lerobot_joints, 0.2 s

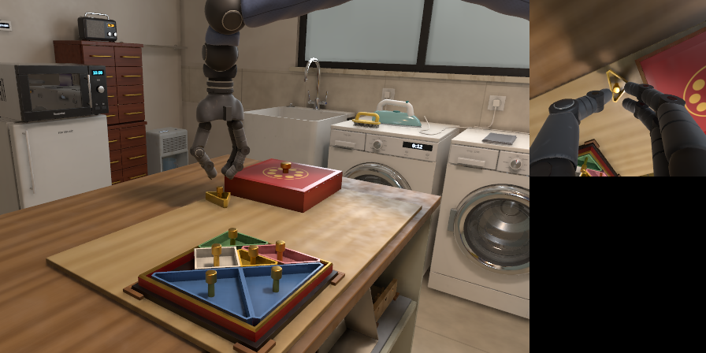R joints 114 19 -129 74 -67 30 -96, 946 -186 95, 0 0 -100, -52 -85 0, 18, tips 0 -21 177, 15 20 178, -15 19 178. Torso joints 622. Camera 398 580 352, 47 -84 -28, -87 -49 3
{"j1.pos": 114.3, "j2.pos": 19.5, "j3.pos": -128.5, "j4.pos": 73.6, "j5.pos": -67.4, "j6.pos": 29.6, "j7.pos": -96.0, "grip.pos": 12, "thumb_x.pos": 0.0, "thumb_y.pos": -20.6, "thumb_z.pos": 176.5, "index_x.pos": 15.2, "index_y.pos": 19.8, "index_z.pos": 178.0, "middle_x.pos": -15.2, "middle_y.pos": 19.1, "middle_z.pos": 178.4, "t1.pos": 622.3}

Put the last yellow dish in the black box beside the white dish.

{"j1.pos": 114.2, "j2.pos": 19.4, "j3.pos": -128.5, "j4.pos": 73.7, "j5.pos": -67.3, "j6.pos": 29.4, "j7.pos": -95.8, "grip.pos": 12, "thumb_x.pos": 0.0, "thumb_y.pos": -20.7, "thumb_z.pos": 176.5, "index_x.pos": 15.2, "index_y.pos": 20.0, "index_z.pos": 178.1, "middle_x.pos": -15.2, "middle_y.pos": 19.0, "middle_z.pos": 178.5, "t1.pos": 622.1}
